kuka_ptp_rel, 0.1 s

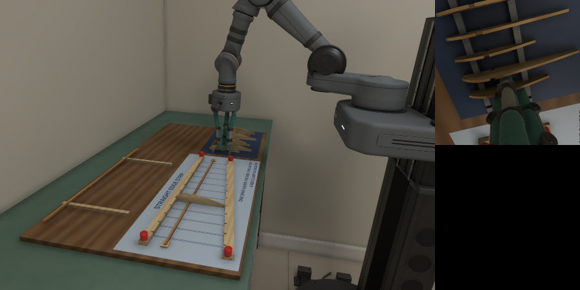R joints 27 -17 41 123 -5 19 45, 509 -125 835, 0 0 -100, -87 -50 0, 19. Torso joints 771. Base. Camera 331 941 1224, 18 -92 -34, -98 -20 4

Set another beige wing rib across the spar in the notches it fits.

PTP_REL {A1 0.04, A2 0.01, A3 0.07, A4 0.01, A5 0.03, A6 -0.08, A7 -0.03}
